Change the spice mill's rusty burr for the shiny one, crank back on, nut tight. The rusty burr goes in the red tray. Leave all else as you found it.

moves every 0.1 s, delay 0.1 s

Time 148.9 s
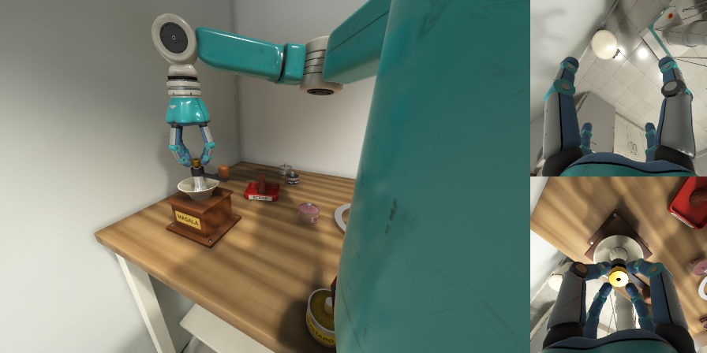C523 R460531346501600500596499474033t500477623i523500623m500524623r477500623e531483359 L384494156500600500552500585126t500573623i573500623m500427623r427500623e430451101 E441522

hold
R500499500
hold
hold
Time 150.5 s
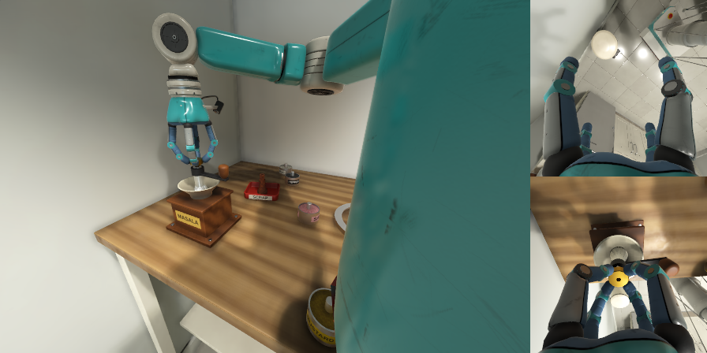C523 R460531346500600500504500400023t500482623i518500622m500518623r482500623e531485359 L384494156500600500552500585126t500573623i573500623m500427623r427500623e430451101 E441522

R501498500500556501500t500510496i487500494r515500493
R501498500500557500500t500510495m500486493r516500492
R501498500500556500500t500511495i486500493m500485493
R501498499500556500500i485500492m500484492r517500491
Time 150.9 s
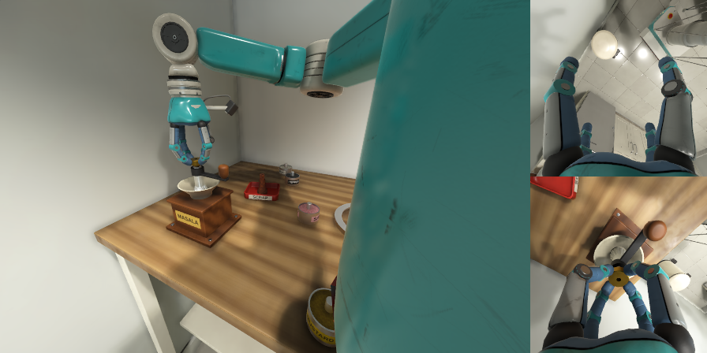C523 R460531346500600500429500430023t500482623i519500622m500518623r482500623e531487359 L384494156500600500552500585126t500573623i573500623m500427623r427500623e430451101 E441522

R501498499500556500500
R501498500500556500500t500512495r518500491e501500500
R501498500500556501500
R501498499500556501500t500512494i484499492m500483491r518499490
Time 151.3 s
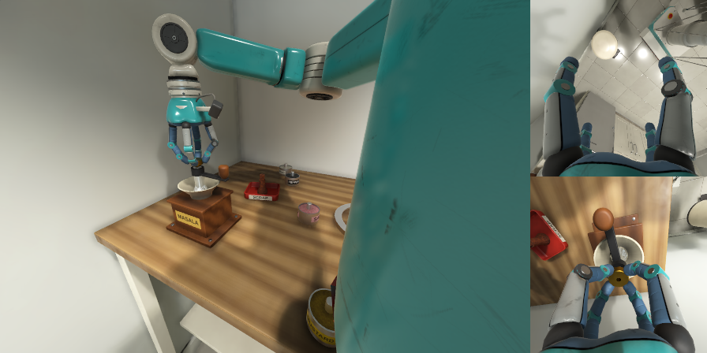C523 R460532346500600500401500515023t500482623i518500622m500518623r482500623e531488359 L384494156500600500552500585126t500573623i573500623m500427623r427500623e430451101 E441522

R501499499500556500500
R501499499500556500500t500513494i483499492m500482491r519499490
R501498499500556501500
R501498499500556501500
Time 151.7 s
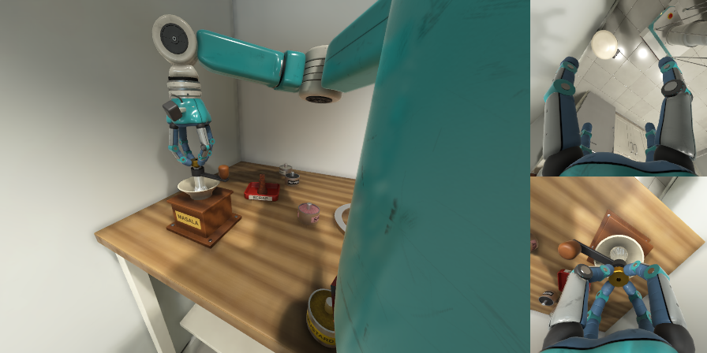C523 R460532346500600500444500583023t500482623i518500622m500518622r482500623e531490359 L384494156500600500552500585126t500573623i573500623m500427623r427500623e430451101 E441522

R501498500500556500500
R500499500500556500500e500500500
R500499500500557501500
R501498500500556501500
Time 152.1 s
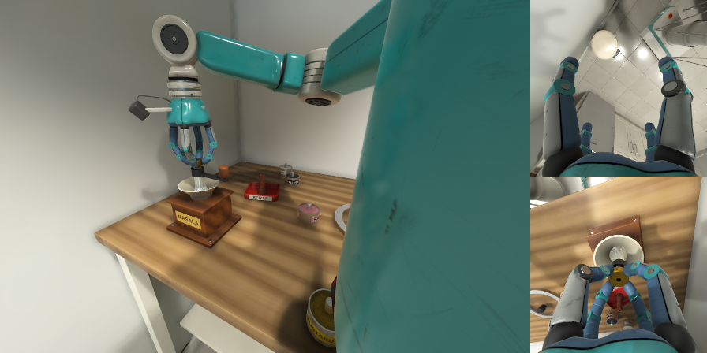C523 R460532346500600500524500597023t500482623i518500622m500518622r482500623e531490359 L384494156500600500552500585126t500573623i573500623m500427623r427500623e430451101 E441522

R501499500500556500500
R500499500500553500500
R501498500500534500500
hold
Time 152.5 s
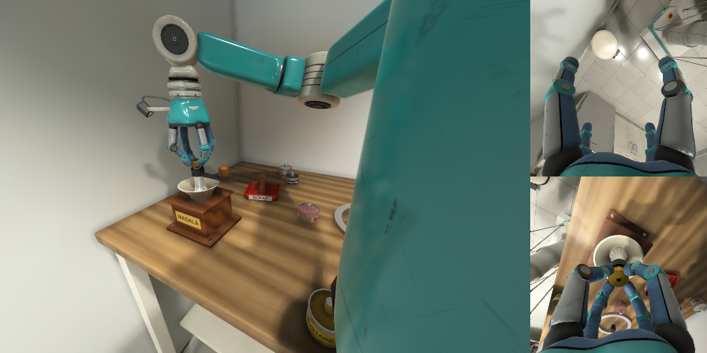C523 R460532346500600500574500567023t500482623i518500622m500518622r482500623e530492358 L384494156500600500552500585126t500573623i573500623m500427623r427500623e430451101 E441522

hold
hold
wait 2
R501499500501501500500t500507497i491499496m500491496r510499496
Rt500499500i499500500m500499500r501500500
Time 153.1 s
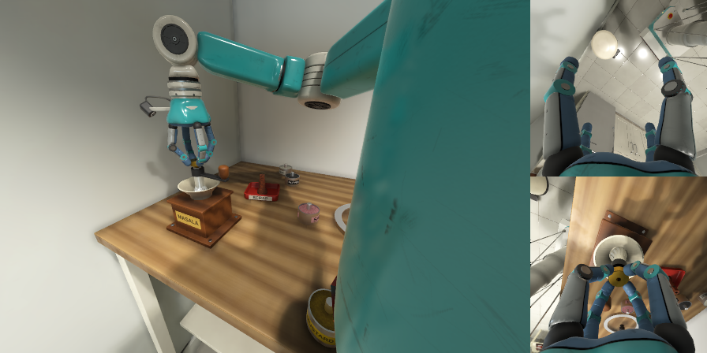C523 R460532346500600500575500566023t500482623i518500622m500518622r482500623e530492358 L384494156500600500552500585126t500573623i573500623m500427623r427500623e430451101 E441522

R501499500500500500500t500498500i501500500m500501500r499500500
R501499500500496500500t500497500i503500500m500503500r497500500
R500499499500477500500t500497500i503500500m500503500r497500500
R500499499500456500500m500503500
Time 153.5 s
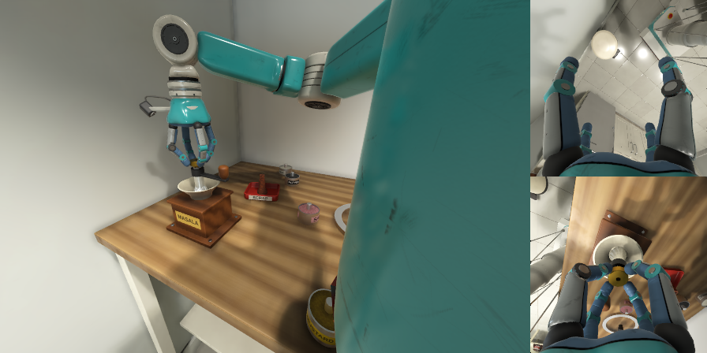C523 R460532346500600500565500576029t500478623i521500623m500521623r479500623e530492358 L384494156500600500552500585126t500573623i573500623m500427623r427500623e430451101 E441522

R501499500500446499500i502500500
R501499500500444499500i501500500r499500500
R500498499500444500500m500501500r499500500
R500498499500444500500
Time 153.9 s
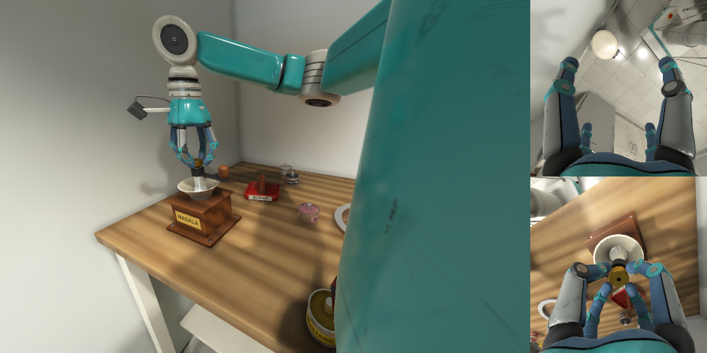C523 R460532346500600500490500600032t500477623i523500623m500523623r478500624e531491358 L384494156500600500552500585126t500573623i573500623m500427623r427500623e430451101 E441522

R501499500500444500500i501500500m500501500r499500500
R501499500500444500500t500499500
R500498500500444499500
R500498500500444499500
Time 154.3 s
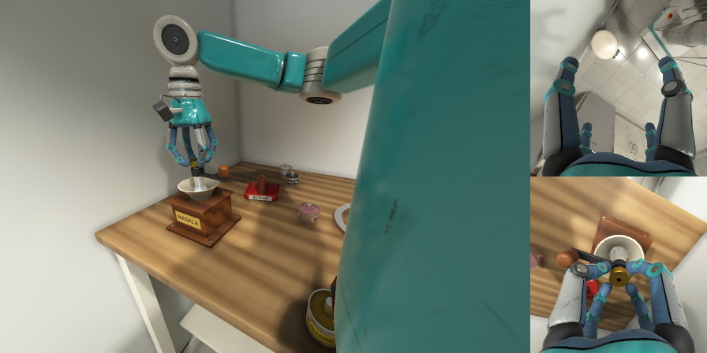C523 R460532346500600500420500560033t500476623i524500623m500523623r477500624e531489359 L384494156500600500552500585126t500573623i573500623m500427623r427500623e430451101 E441522

R501499499500444500500
R501499499500444500500
R501499500500444500500
R500499500500444500500e501494501
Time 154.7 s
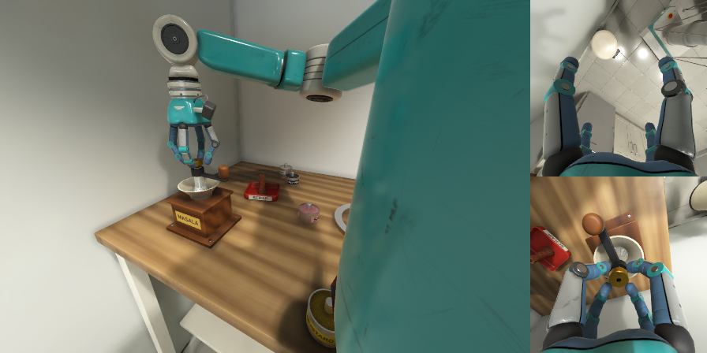C523 R460532346500600500402500481034t500476623i524500623m500523623r477500624e531488359 L384494156500600500552500585126t500573623i573500623m500427623r427500623e430451101 E441522

R500499500500444500500
R501498499500444500500
R501498499500444500500
R501498500501444500500
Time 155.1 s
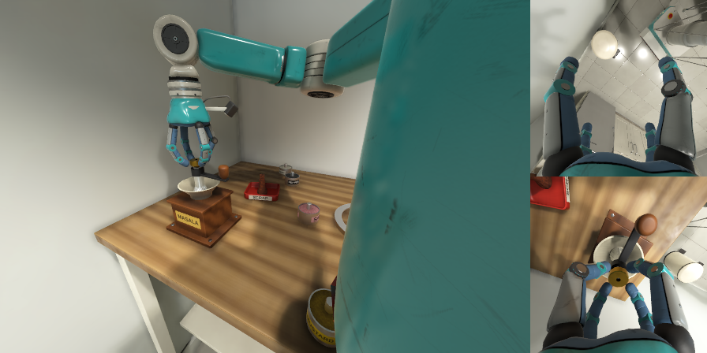C523 R460532346500600500457499410034t500476623i524500623m500523623r477500624e531486359 L384494156500600500552500585126t500573623i573500623m500427623r427500623e430451101 E441522

R500499500501444500500
R500499500500444499500
R501499500500444499500
R501499499500444500500
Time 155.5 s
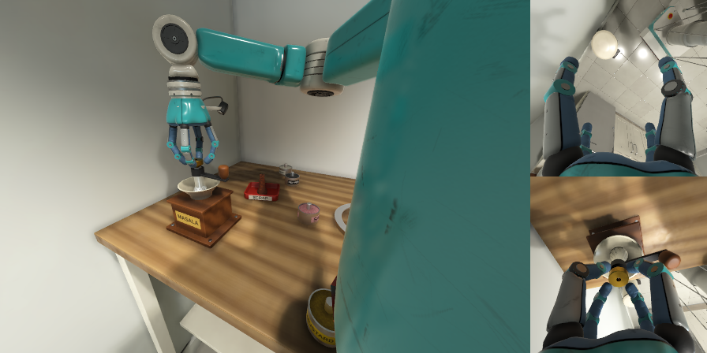C523 R460532346500600500537500407034t500476623i524500623m500523623r477500624e531486359 L384494156500600500552500585126t500573623i573500623m500427623r427500623e430451101 E441522

R501498499500444500500
R500498500500444500500
R500499500500444500500
R501499500500448500500
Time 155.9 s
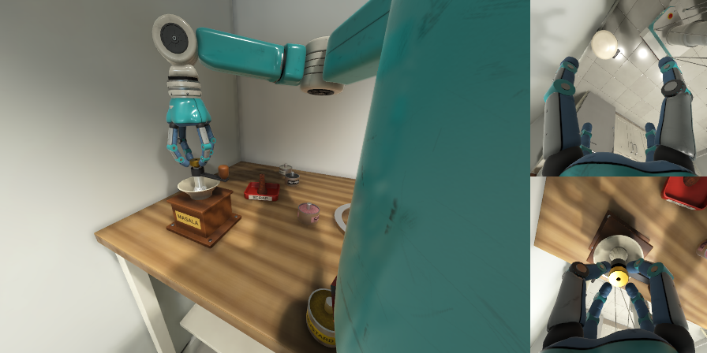C523 R460532346500600500589500455034t500476623i524500623m500523623r477500624e531485359 L384494156500600500552500585126t500573623i573500623m500427623r427500623e430451101 E441522

R501499500501466500500
hold
R500499499500498500500
hold
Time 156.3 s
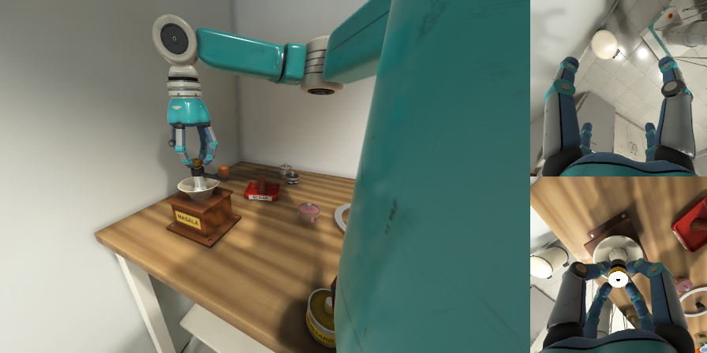C523 R460532346500600500599500484034t500476623i524500623m500523623r477500624e531485359 L384494156500600500552500585126t500573623i573500623m500427623r427500623e430451101 E441522

Rt500505499i496500500m500496500r505500499
Rt500506500m500495500r506500500
Ri496500500
Rt500505500i495500500m500495500r503500500
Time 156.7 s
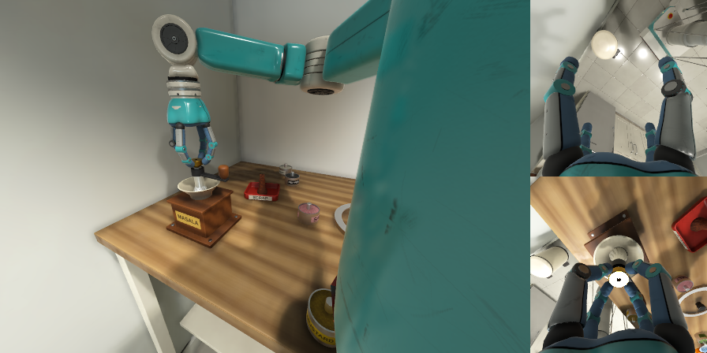C523 R460532346500600500599500483027t500480624i521500623m500521623r480500624e531485359 L384494156500600500552500585126t500573623i573500623m500427623r427500623e430451101 E441522

R501499500500504500500t500501500i499500500m500499500
R501499500500523500500t500506497i492500497m500491496r510500496e500498500
R501499500500544500500t500511494i486500493m500484492r517500492
R501499500500554501500m500486493r516500492
